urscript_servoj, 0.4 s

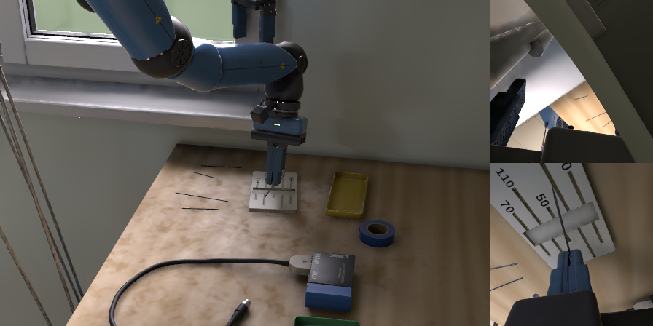R joints -16 27 51 -6 -93 -23, 512 -117 832, -22 -17 -96, 63 -78 0, 1. L joints -13 32 82 0 -114 13, 595 99 1036, 0 0 -100, 0 -100 0, 94. Torso joints 792. Camera -174 -1144 1507, 46 76 -46, 86 -52 0
servoj([-0.2791, 0.4687, 0.8895, -0.1069, -1.6172, -0.3927]) # right
rq_move(252) # right
servoj([-0.2235, 0.5524, 1.4290, -0.0004, -1.9816, 0.2242]) # left
rq_move(0) # left
set_torso([0.792])

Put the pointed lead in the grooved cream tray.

servoj([-0.2906, 0.5528, 0.7029, -0.1695, -1.4777, -0.6075]) # right
rq_move(247) # right
servoj([-0.2238, 0.5521, 1.4307, -0.0001, -1.9829, 0.2246]) # left
